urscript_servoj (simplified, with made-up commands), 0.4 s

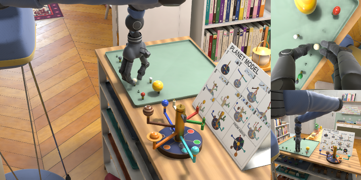R joints 93 18 -117 117 -66 -9 -24, 573 -2 43, 0 -1 -100, -86 -50 0, 27, tips 0 -25 176, 15 24 177, -15 24 178. Torso joints 768. Base. Camera 273 -1669 1047, 15 83 -53, 98 -18 -1
servoj([1.6261, 0.3212, -2.0457, 2.0445, -1.1446, -0.1580, -0.4207])
rq_move(210)
set_thumb([0.000, -0.025, 0.176])
set_index([0.015, 0.024, 0.177])
set_middle([-0.015, 0.024, 0.178])
set_torso([0.768])
set_base([0.000, 0.000, 0.0000])

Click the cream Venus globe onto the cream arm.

servoj([1.6250, 0.3218, -2.0465, 2.0448, -1.1437, -0.1609, -0.4213])
rq_move(220)
set_thumb([0.000, -0.021, 0.177])
set_index([0.015, 0.020, 0.178])
set_middle([-0.015, 0.021, 0.178])
set_base([0.000, 0.000, 0.0002])
